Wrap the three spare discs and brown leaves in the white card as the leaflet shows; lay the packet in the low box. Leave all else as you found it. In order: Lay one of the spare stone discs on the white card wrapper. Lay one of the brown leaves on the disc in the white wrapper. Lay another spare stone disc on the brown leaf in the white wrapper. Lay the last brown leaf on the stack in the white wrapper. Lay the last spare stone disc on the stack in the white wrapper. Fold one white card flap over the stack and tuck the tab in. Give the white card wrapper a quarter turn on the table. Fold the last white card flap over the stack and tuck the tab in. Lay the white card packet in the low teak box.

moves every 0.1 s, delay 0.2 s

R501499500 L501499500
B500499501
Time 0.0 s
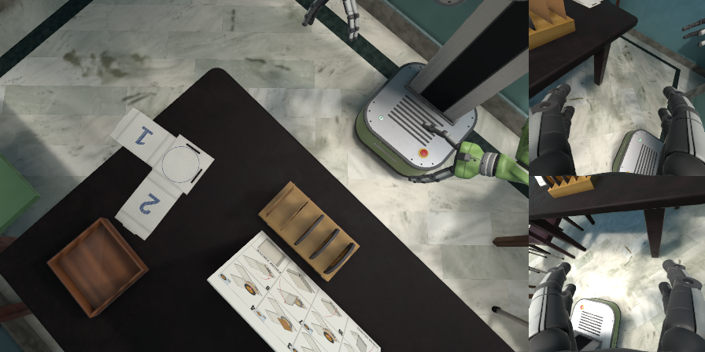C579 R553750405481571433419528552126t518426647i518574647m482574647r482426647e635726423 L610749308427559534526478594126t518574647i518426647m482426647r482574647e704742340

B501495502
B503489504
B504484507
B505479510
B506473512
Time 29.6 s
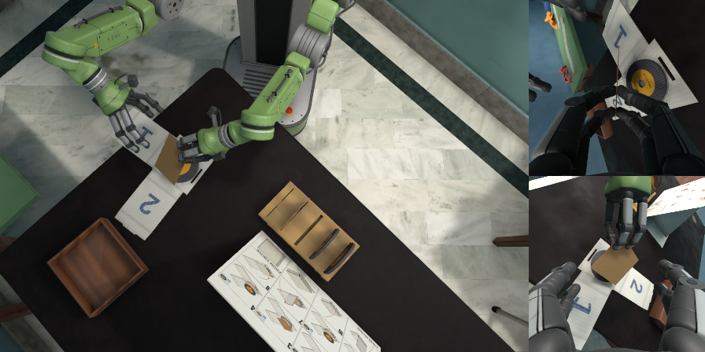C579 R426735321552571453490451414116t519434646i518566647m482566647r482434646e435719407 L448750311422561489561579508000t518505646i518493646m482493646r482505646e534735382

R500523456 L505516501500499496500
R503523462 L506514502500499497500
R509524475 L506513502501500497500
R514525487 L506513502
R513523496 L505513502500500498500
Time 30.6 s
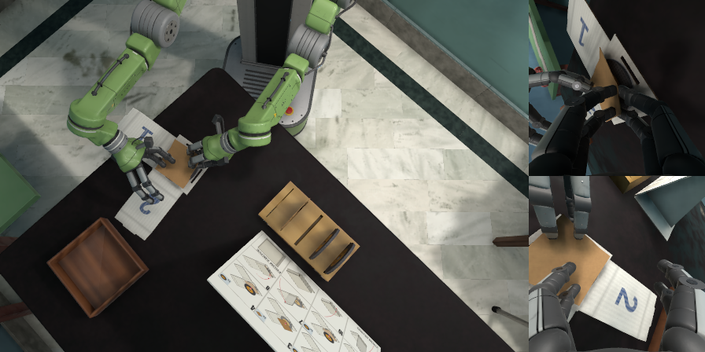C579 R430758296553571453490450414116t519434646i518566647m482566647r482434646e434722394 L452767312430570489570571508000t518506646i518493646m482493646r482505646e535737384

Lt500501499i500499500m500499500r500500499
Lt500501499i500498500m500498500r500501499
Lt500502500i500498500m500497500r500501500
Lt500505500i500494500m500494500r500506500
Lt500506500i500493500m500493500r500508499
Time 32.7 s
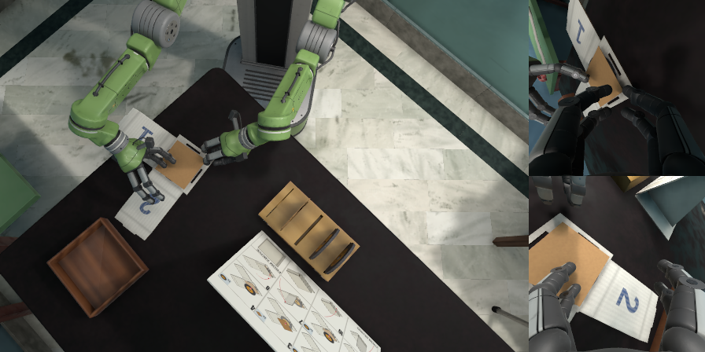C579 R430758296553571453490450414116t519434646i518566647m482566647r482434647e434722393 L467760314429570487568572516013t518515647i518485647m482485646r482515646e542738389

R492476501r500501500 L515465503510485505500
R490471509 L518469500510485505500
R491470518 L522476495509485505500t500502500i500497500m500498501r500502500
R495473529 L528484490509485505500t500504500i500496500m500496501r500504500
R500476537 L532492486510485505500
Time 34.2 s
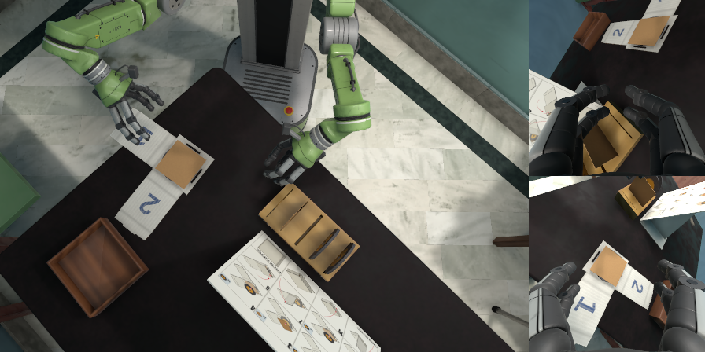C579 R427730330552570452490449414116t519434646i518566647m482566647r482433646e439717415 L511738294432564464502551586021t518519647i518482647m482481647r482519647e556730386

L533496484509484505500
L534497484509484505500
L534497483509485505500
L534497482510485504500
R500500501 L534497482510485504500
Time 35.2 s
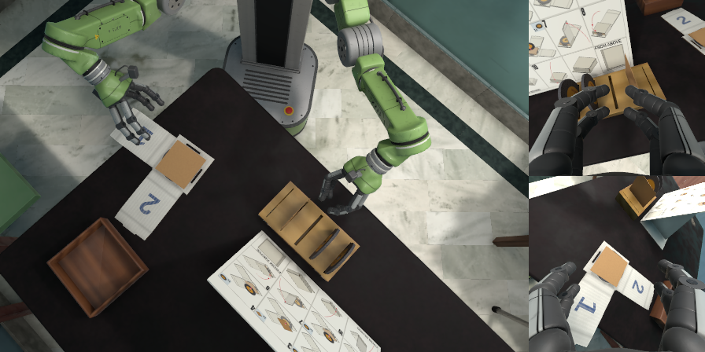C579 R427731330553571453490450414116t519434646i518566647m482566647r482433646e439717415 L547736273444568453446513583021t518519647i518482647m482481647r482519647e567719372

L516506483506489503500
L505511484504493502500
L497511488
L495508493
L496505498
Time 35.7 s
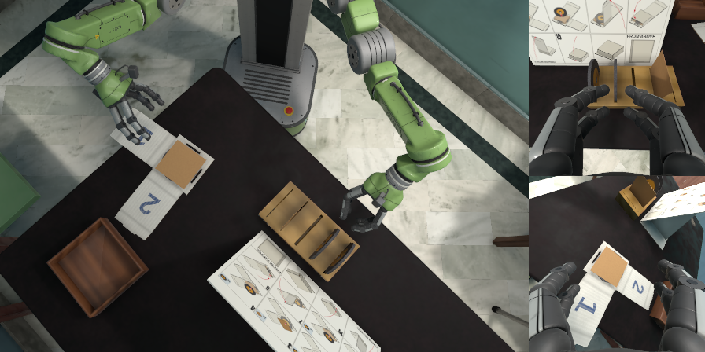C579 R428731330553571453490450414116t519434646i518566647m482566647r482433646e439717415 L556739263449571451431500572021t518519647i518482647m482481647r482519647e570714365

L498501500
hold
hold
hold
hold
R499499501 L498499501
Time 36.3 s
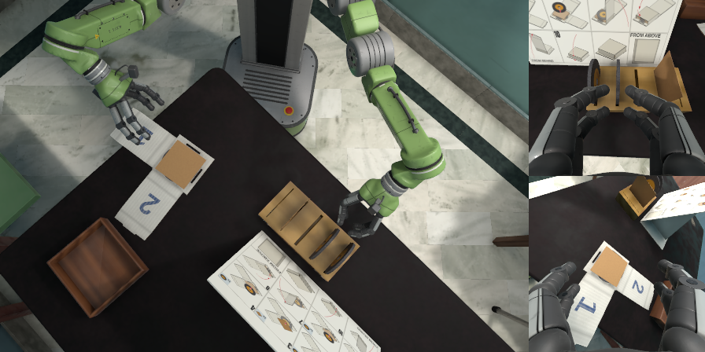C579 R427731330553571453490450414116t519434646i518566647m482566647r482433646e439717415 L555741261449571451431500572021t518519647i518482647m482481647r482519647e569715365

hold
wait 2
L497503499
R500500501 L494508496
L490514492
L487519489500499500500
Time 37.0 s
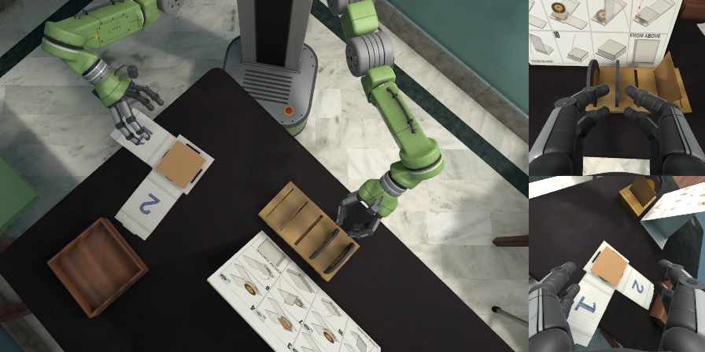C579 R427730330553571453490450414116t519434646i518566647m482566647r482433646e438717415 L554742261449571451430500572021t518519647i518482647m482481647r482519647e568715365

L487519489
L489515491
R500499502 L493509495
L496504498
hold
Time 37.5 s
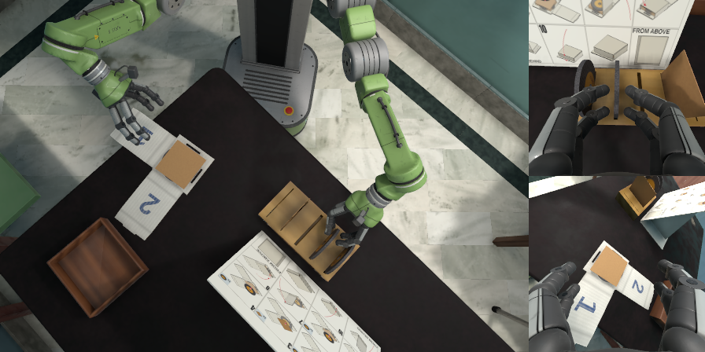C579 R427731330553571453490450414116t519434646i518566647m482566647r482433646e439717415 L548751255450571451430500571021t518519647i518482647m482481647r482519647e566716362

hold
hold
Lt500494500i500506500m500505500r500495500
hold
L500499501t500494500i500506500m500505500r500495500
Lt500494500i500506500m500506500r500495500
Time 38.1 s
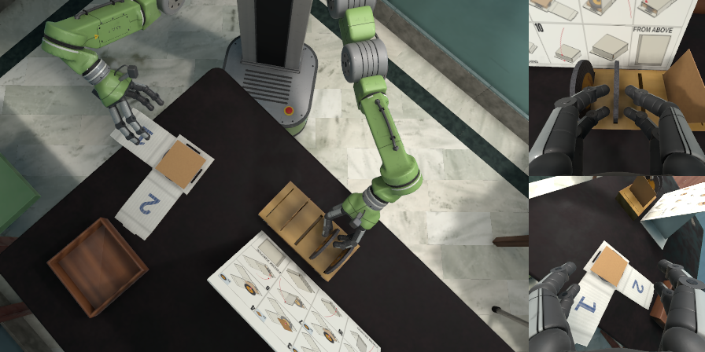C579 R427731330553571453490450414116t519434646i518566647m482566647r482433646e439717415 L547752255450571450430500571016t518516647i518484647m482484647r482517647e566717362

Lt500494500i500506500m500506500r500495500
Lt500494500i500506500m500506500r500495500
Lt500499499i500501499m500503500r500495500
Lm500501499r500497500
Lt500492497i500510496m500508496r500494497
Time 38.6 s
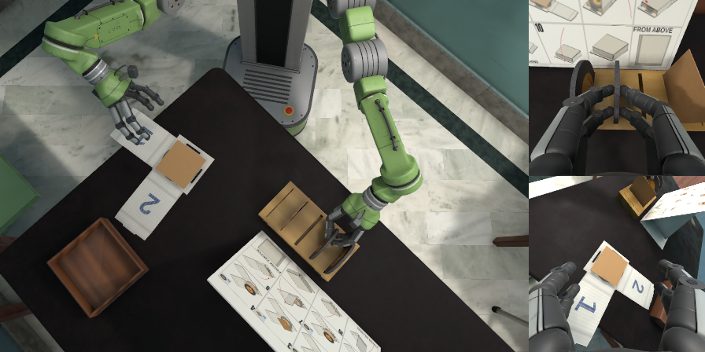C579 R427731330553571453490450414116t519434646i518566647m482566647r482433646e439717415 L547752254450571450430500571003t518509648i518490648m482490648r482510647e566717361

Lt500488495i500516493m500515493r500488494
Lt500485494i500520491m500519491r500484492
Li500520491
Lt500487494
hold
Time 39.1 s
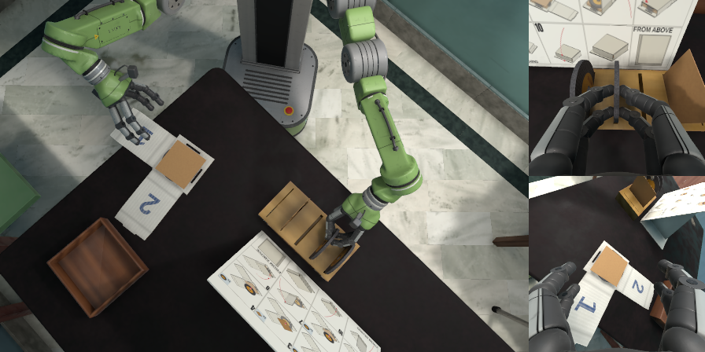C579 R427731330553571453490450414116t519434646i518566647m482566647r482433646e439717415 L547752254450571450430500571001t518508647i518491647m482491647r482509646e566717361

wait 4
L500496501
L500490501
L500479501
L500468501501500501500
L500457501503500503500
L500450501504500505500
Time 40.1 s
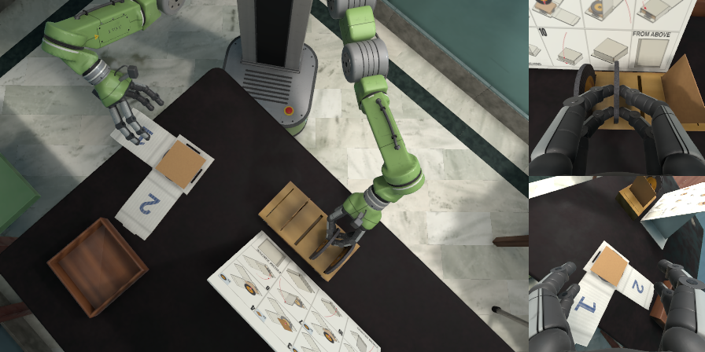C579 R427731330553571453490450414116t519434646i518566647m482566647r482433646e439717415 L547746254450571450430500571001t518508647i518491647m482491647r482509646e566713361

L498450503506499507500
L494454505507499508500
R502499500 L484467510508499508500
R505500497 L472485517508499508500
R509500493 L462500523508500509500
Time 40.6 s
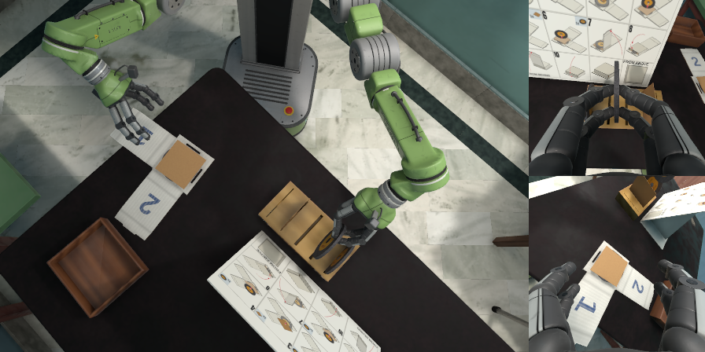C579 R427731330553571453490450414116t519434646i518566647m482566647r482433646e439717415 L545722256443570457430485569001t518508647i518491647m482491647r482509646e567699356

R513500489 L457507526507500509500
R518499486e502500495 L454511527507500509500e483520516
R520499485e504503491 L453513527508499509500e491512508
R521500484e502503494 L453513527508499509500e484517517
R521500484e504503490 L454513528507499509500e491511510
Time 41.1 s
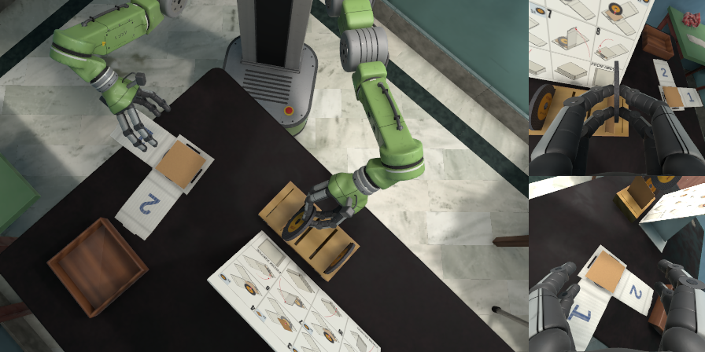C579 R434731324553571453490450414116t519434646i518566647m482566647r482433646e440718412 L523724269433566466433465565001t518508647i518491647m482491647r482509646e559706365

R521499484 L454513529507500509500
R521499484 L454512528507500509500
R521500484 L454513528507499508500
R521500484 L454512527508499508500
R520500484 L455512527508500509500
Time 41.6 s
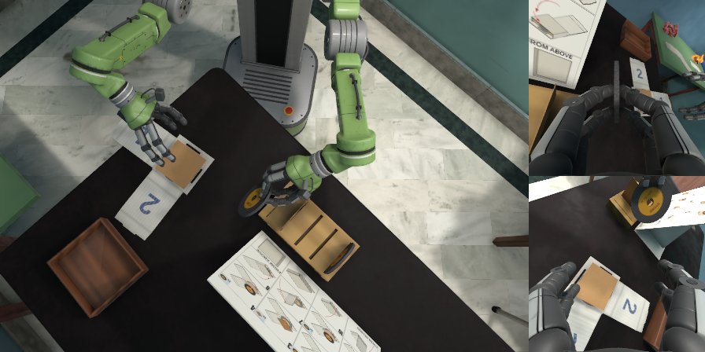C579 R445731314553571453490450414116t519434646i518566647m482566647r482433646e443718407 L498731284424559474438446557001t518508647i518491647m482491647r482509646e551714376

R519499485 L457512526507500509500
R516500488 L465509521505500507500
R511499492 L477505514504500505500
R506499496 L488503509502500503500
R503499499 L495502505
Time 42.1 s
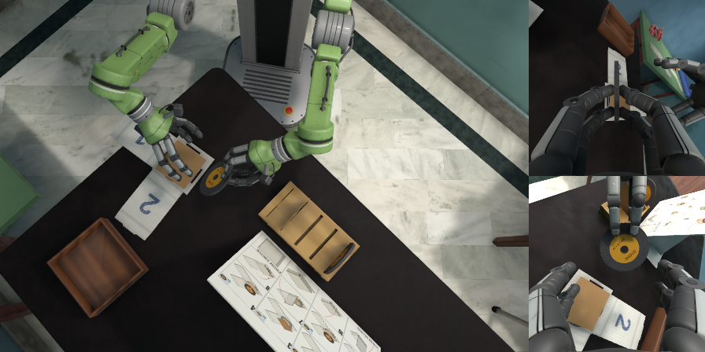C579 R454732306553571453490450414116t519434646i518566647m482566647r482433646e445718402 L476737297417552480446431549001t518508647i518491647m482491647r482509646e546719384

L498500503500500501500
R501499501
L500499501
hold
Lm500517492r500484492
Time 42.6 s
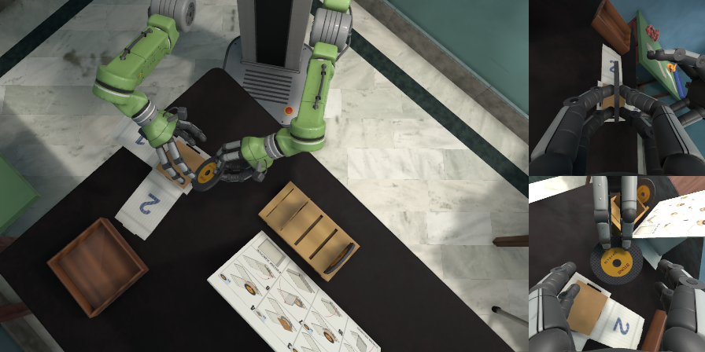C579 R456731304553571453490450414116t519434646i518566647m482566647r482433646e446718401 L473738299416550481447429547001t518508647i518491647m482491647r482509646e546719385

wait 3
R503503499500499499500e500496500 Le500494499
R507508495e501497498
R511514491501499499500e502503493 Le500497499
R514519489501499498500
R514517489
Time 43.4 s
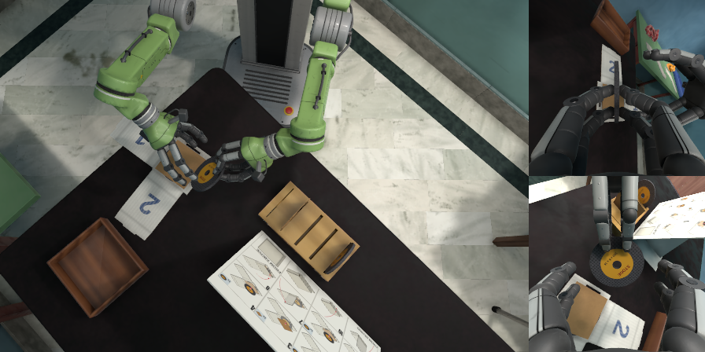C579 R457734303554570453490450414116t519434646i518566647m482566647r482433646e446718400 L473738299416550481447429547001t518508647i518491647m482491647r482509646e546718385

R512515491500499499500
R508509495
R505504498
R502501500
hold
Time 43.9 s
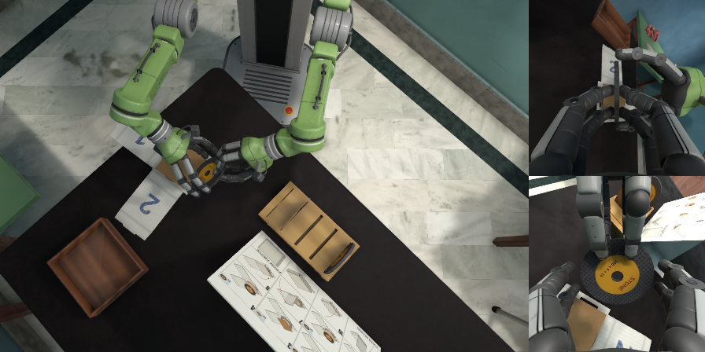C579 R463742298556569455491451413116t519434646i518566647m482566647r482433646e447720397 L473738299416550481447429547001t518508647i518491647m482491647r482509646e546718385

hold
Rt500503500i500498500m500497500r500504500
Rt500508500i500492500m500492500r500509500
Rt500512500i500488500m500488500r500512500
Rt500505500i500499500m500499500r500502500
Rt500501501i500495501m500494501r500506501
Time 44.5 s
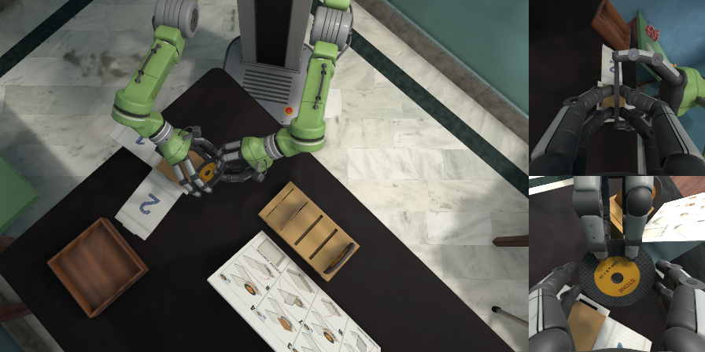C579 R463742297556569455491451413102t519441646i518560647m482559647r482441646e447720398 L473738299416550481447429547001t518508647i518491647m482491647r482509646e546718385

Rt500505502i500487502m500486502r500513502
Rt500509502i500482502m500481502r500518502
Ri500484502
Rt500509501
hold
Rm500484501
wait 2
Lt500493497i500510496m500509496r500492496
Lt501500500i500501500m500501500r500499500
Lt500501500i500499500m500499500r500501500
Lt500502500i500499500m500499500r500501500
Lt500502499i500498499m500498499r500502499
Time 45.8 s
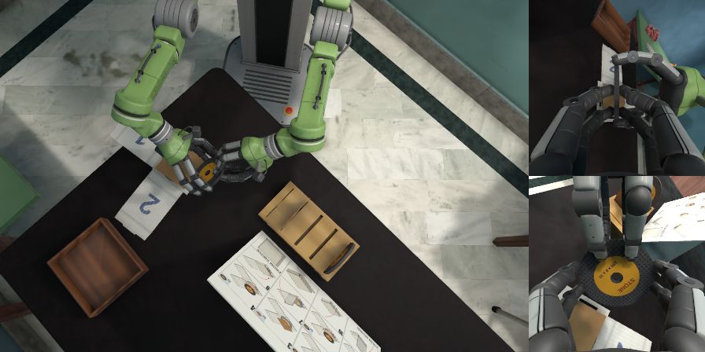C579 R463742297556569455491451413100t519442647i518558648m482557647r482442647e447720397 L473737299416550481447429547005t519510648i518488648m482489647r482510647e546718385

Lt500503500m500498500r500503500
Lt500508499i500492499m500492499r500508500
Lt500507500m500492500
Li500496500m500495500
Lm500499500
hold
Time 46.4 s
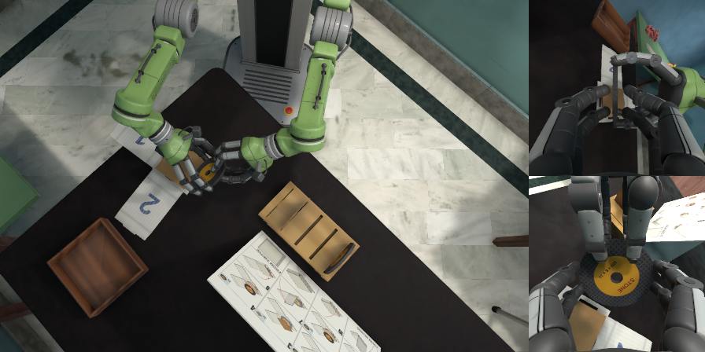C579 R463742297556569455491451413100t519442647i518558648m482557647r482442647e447720398 L473737299416550481447429547020t519518647i518481647m482481647r482518646e546718385

hold
L503498502t500499500i500501500m500501500r500499500
L508495503
L517490505m500501500
L526485506499500499500
R499499502501500501500 L533485505497500497500
R496501504502500504500 L537489502495501494500
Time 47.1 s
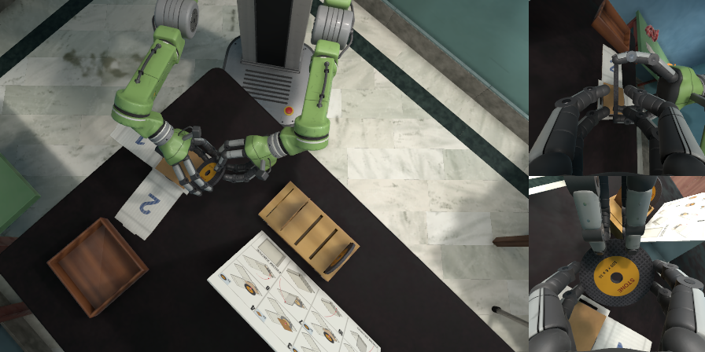C579 R463742297556569455491451413100t519442647i518558648m482557647r482442647e447720398 L479735300416550480447430547019t519517647i518482647m482482646r482517646e549717387

R492504505505500507500 L540493497493502491500
R488508507508500511500 L542498493490502489500
R484509509510500514500 L543500492488501487500
R482510510511500515500 L543501492488501486500
R482510511512500515500 L543500492488501487500
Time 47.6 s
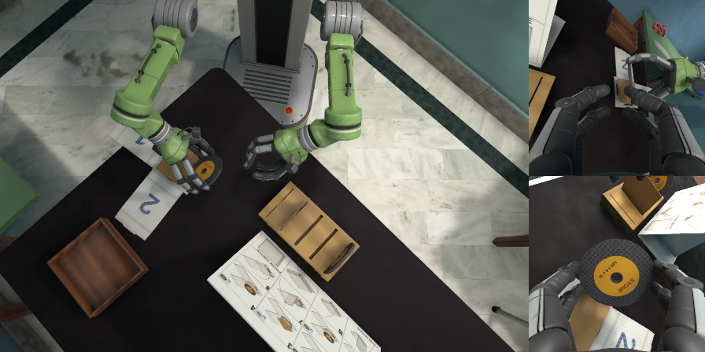C579 R459745300547580462496459409100t519442647i518558648m482557647r482442647e448717395 L500731298423558474439445557019t519517647i518482647m482482646r482517646e554715388

R482510511512500515500 L543501492489502487500
R481511510512500516500 L543501492489502486500
R482511510512500516500 L542501492488501487500
R482511510512500515500 L540502491488501487500
R483511510511500515500 L537503491489501488500
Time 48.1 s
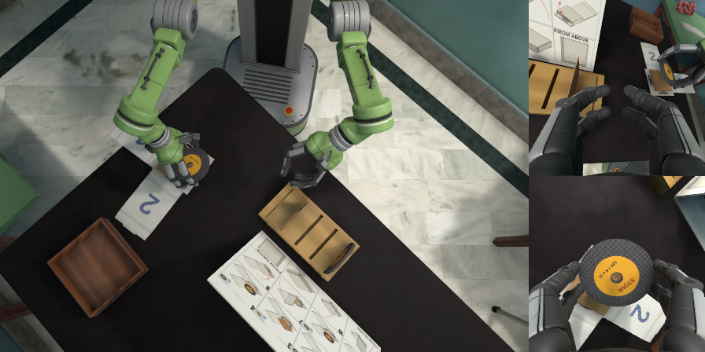C579 R448752306522596482505481402100t519442647i518558648m482557647r482442647e449711390 L523732292438568462431475568019t519517647i518482647m482482646r482517646e558716389

R486509508509500512500 L528506490491501490500
R490506506506500509500 L514511489494500493500
R494502504503500506500 L503512489496500496500
R497500503 L496510493
L495506496
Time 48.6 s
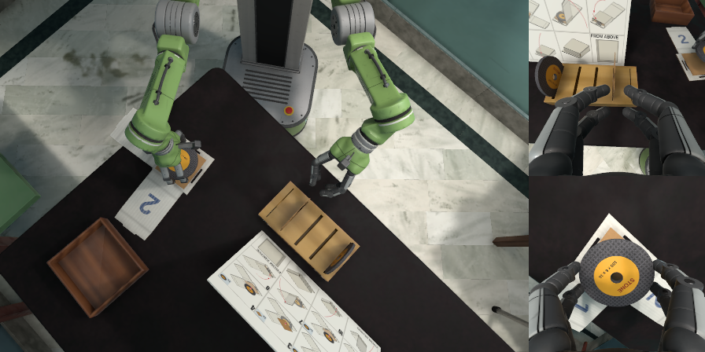C579 R440757310501600499507499400100t519442647i518558648m482557647r482442647e451709386 L538737285449571451430499572019t519517647i518482647m482482646r482517646e560719387

L497503499
hold
L499500501
hold
hold
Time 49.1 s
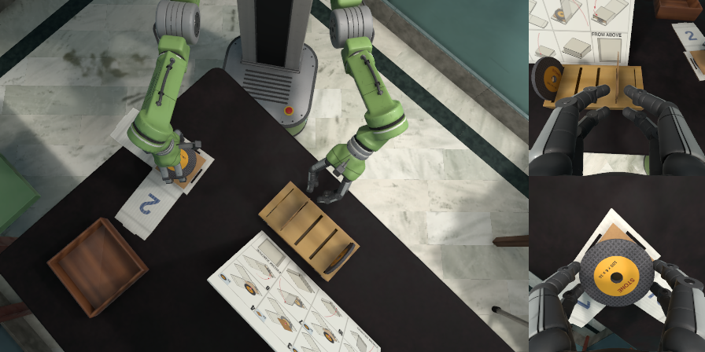C579 R440757310500600499507499400100t519442647i518558648m482557647r482442647e451709386 L537739283449571451430500572019t519517647i518482647m482482646r482517646e560719387

hold
R500504501 L498503499
R500510501501500500500 L495507496
R500516502 L490513491500500499500
R500520502 L487517487
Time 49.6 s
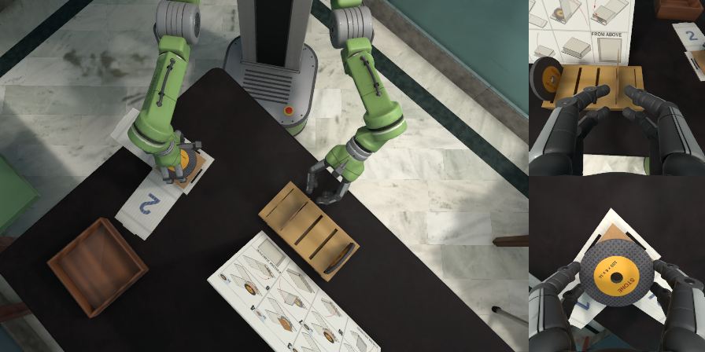C579 R440760310500600500507500400100t519442647i518558648m482557647r482442647e451710386 L535741282449571451430500572019t519517647i518482647m482482646r482517646e559720386

R499519502 L488518488
R499514501 L490514491
R500508502 L493509494
R500503502 L496505498
R500501502
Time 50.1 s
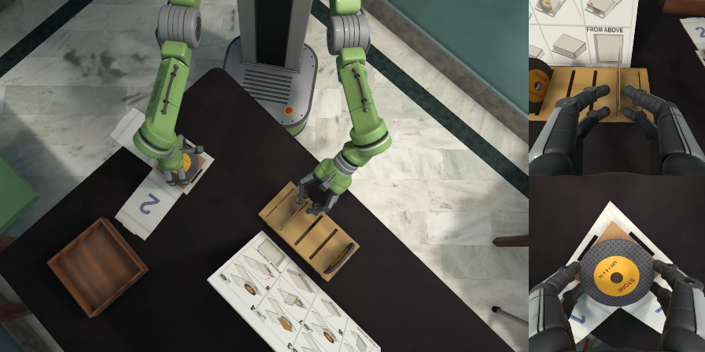C579 R440768310500600501507501400100t519442647i518558648m482557647r482442647e451714386 L530750276450571451430500572019t519517647i518482647m482482646r482517646e557721382

R500500501
L500499501
Rt499507500i501489501m501487501r501513501 Lt500496500i500503500m500502501r500498501
Rt500502501i500496501m500496501r500505501 Lt500494500i500506500m500505501r500496501
Rt500499500i500501500m500501500r500499500 Lt500494500m500505500r500495500
Rt500499500i500501500m500501500r500499500 Lt500494500i500506500m500507500r500494500
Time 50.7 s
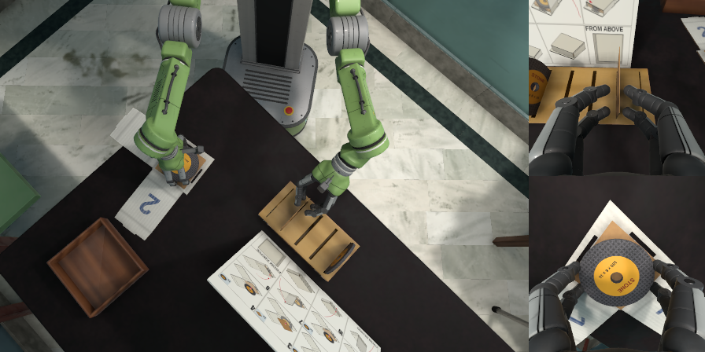C579 R440769310500600500507500400100t519442647i518558648m482558647r482442647e451715387 L529750276450571451430500572015t519515647i518484647m482483647r482517647e557722382

Rt500498500i500502500m500502500r500498500 Lt500494500i500506500m500507500r500494500
Rt500498500i500502500m500502500r500498500 Lt500494500i500506500m500506500r500494500
Rt500494500i500506500m500506500r500495500 Li500506499m500506499r500494499
Ri500508500r500495500 Lt500497498i500504498m500505498r500496498
Ri500509499 Lt500493496i500510495m500510495r500491496
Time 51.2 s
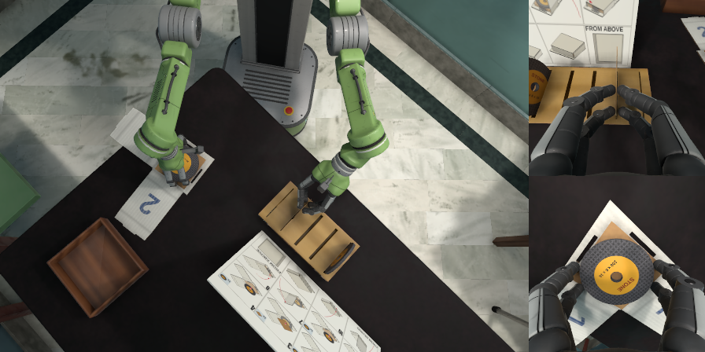C579 R440769310500600500507500400106t519438647i518561648m482561647r482439647e451715387 L529750276450571451430500572000t519506647i518491647m482492647r482508647e557722382

Ri500507499 Lt500489494i500516492m500515492r500486493
Ri500504499 Lt500489494i500517492m500516492r500485492
R500498501t500500499i500499499m500501499 Li500516492
Ri500496500 Lm500515493r500486493
R500497502i500496500
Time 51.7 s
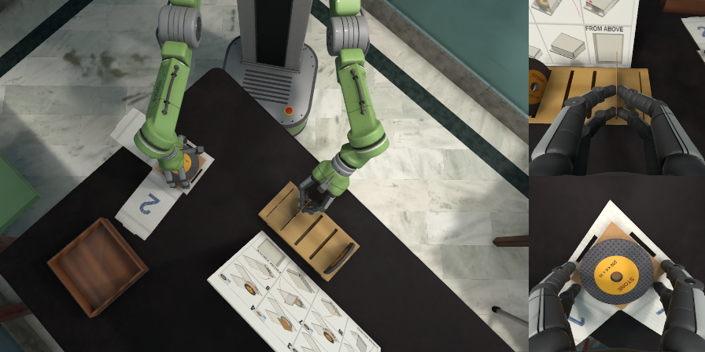C579 R440769310500600500507500400122t519433647i518571647m482565647r482434647e451714386 L529750275450571451430500572000t519505646i518493646m482494646r482506646e557722382

R500496502
R500490501
R500483501500500499500 L500498501
R498473504498500497500 L500493501e500500497
R495466507496500495500 L500486501e500499495
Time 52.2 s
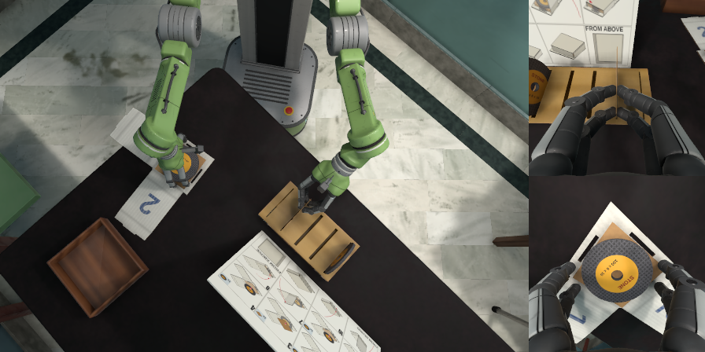C579 R440766310500600500507500400117t519433646i518566647m482566646r482434647e451712386 L529750276450571451430500572000t519505646i518493646m482494646r482506646e557722382

R492467511493500492500e491496514 L499476501499501500500
R489472515491501489500 L499470502498503499500
R488477518489501486500 L497469503495506498500
R487478518488500485500 L493474504492510497500
R487479518488500485500 L486484507490513496500
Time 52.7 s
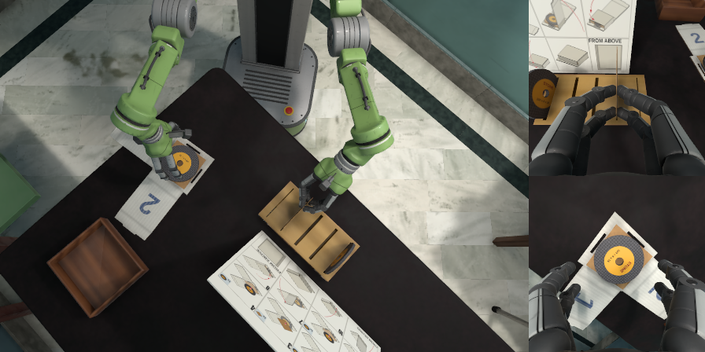C579 R437750315514598488506487401117t519433646i518566647m482566646r482434647e446711396 L529739276449570451432503574000t519505646i518493646m482494646r482506646e558719380

R488479518489501485500 L480493509489514496500
R488479518489501485500 L475500511489514496500
R488480518488500485500 L473502512489515496500
R488481517489500486500e491507517 L472503512489515496500e497504503
R489482516490500487500 L473504512489515496500
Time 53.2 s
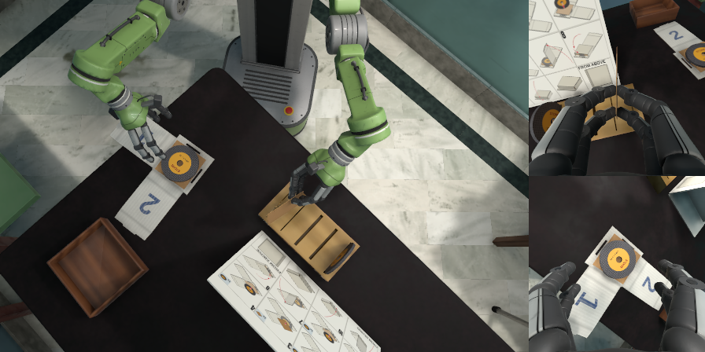C579 R431738324539586465498463407117t519433646i518566647m482566646r482434647e441712410 L519734280442565451453522585000t519505646i518493646m482494646r482506646e555721383

R492486512492500490500 L473504513489515496500
R495491508495500494500 L473503513488515496500
R499495505498500497500 L473503512488514496500
Re498504499 L473503512489514496500e497503503
L473504512489515496500
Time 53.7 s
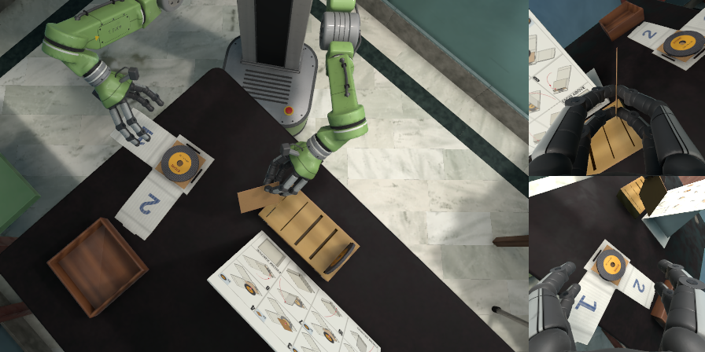C579 R427731330552571453490451414117t519433646i518566647m482566646r482434647e439714416 L504736287433559455480544588000t519505646i518493646m482494646r482506646e552725388

L473503512489515496500
L472503513489515496500
L473503513489515496500
L473502512489515496500
L473503512489515496500
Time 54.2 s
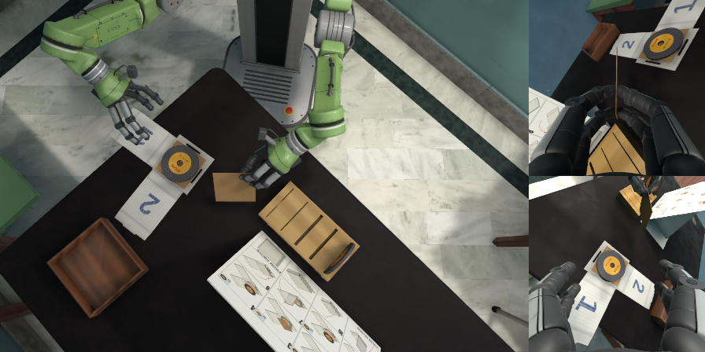C579 R427730330553571453490451414117t519433646i518566647m482566646r482434647e439715415 L488738294426556462507562578000t519505646i518493646m482494646r482506646e549727389

L473503512489514496500
L473503512489514496500
L472502512488515496500
L473503512489515496500
L473502512489515496500
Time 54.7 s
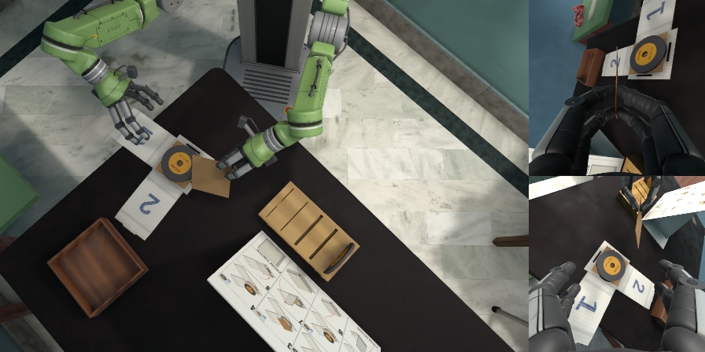C579 R427730330553571453490451414117t519433646i518566647m482566646r482434647e439715415 L473740300421555472531575558000t519505646i518493646m482494646r482506646e545729388

L473502512489515496500
L473503512489515496500
L473503513489514496500
L474502512489514496500i500517491m500514493r500487494
L477501511490513497500
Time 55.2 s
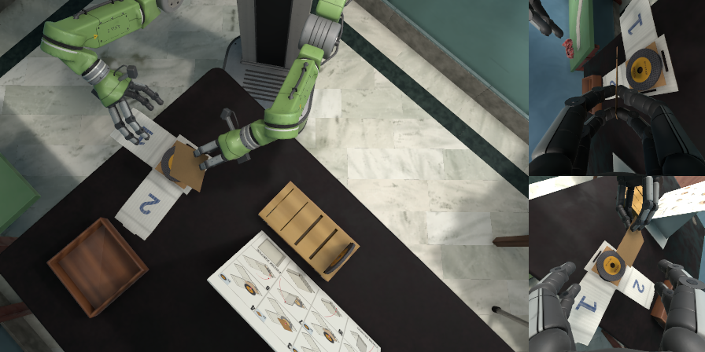C579 R427730330553571453490451414117t519433646i518566647m482566646r482434647e439715415 L458742307419556482550582529000t519505646i518493646m482494646r482506646e539728385

L483502508493509498500
L490500505496505499500
L496499503498503499500
L499500502
L500500501499501500500
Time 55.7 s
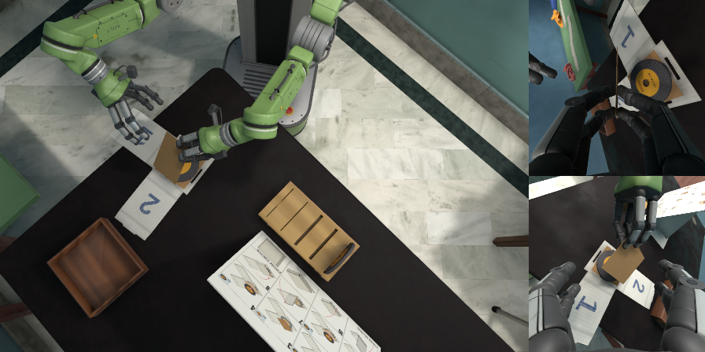C579 R427730330553571453490451414117t519433646i518566647m482566646r482434647e439715415 L448743311419557489557582509000t519505646i518493646m482494646r482506646e535727383

hold
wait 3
L502499501
R502499501
L502499501
hold
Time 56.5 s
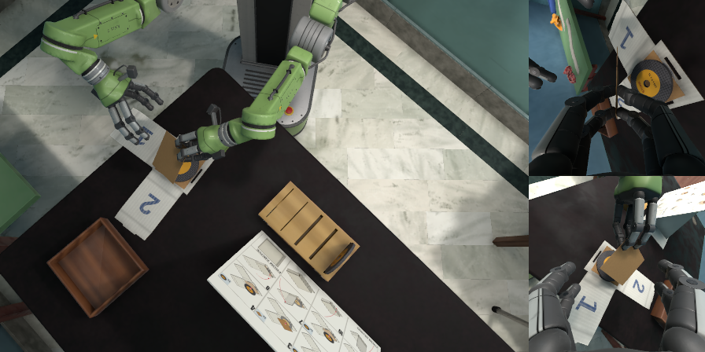C579 R427730330553571453490451414117t519433646i518566647m482566646r482434647e439715415 L448743311419558489557582507000t519505646i518493646m482494646r482506646e535728383

hold
R501503493 L501504501500499499500
R500507484 L501509501500499497500
R498512472499500500500 L501517500501500495500
R498516462 L501522500501500494500
R498519455 L502522500501500495500
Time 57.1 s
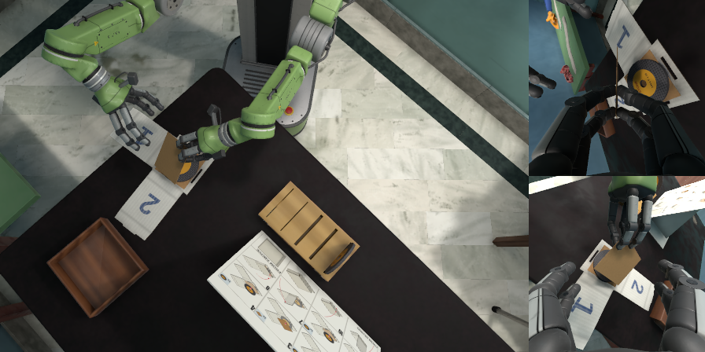C579 R426734323553571453490451414117t519433646i518566647m482566646r482434647e437716411 L448747311422561489561579508000t519505646i518493646m482494646r482506646e535728383

R498520453 L503519501501500496500
R500520456 L505516502500500497500
R503521463 L506514502500500497500
R509522476 L506513502500500497500
R513523488 L506513502500500497500
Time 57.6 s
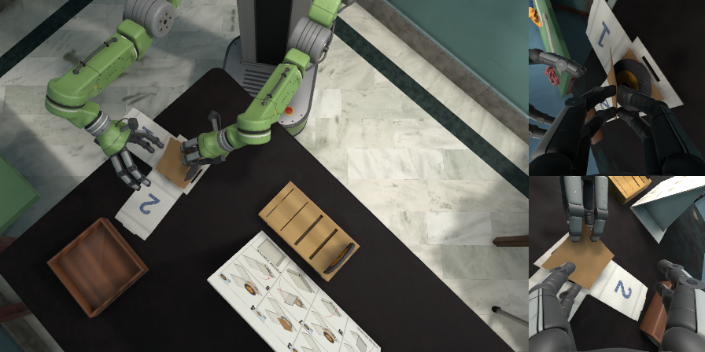C579 R425745300554571454490451413117t519433646i518566647m482566646r482434647e431715394 L450758311426567490566574509000t519505646i518493646m482494646r482506646e534729384

R513522496 L505513502500500497500
R509518500 L505511501
R505512502 L504508501501500498500
R503507502 L503506501t500491496i500512494m500510495r500490495
Lt500497499i500504499m500504499r500496499e500505499
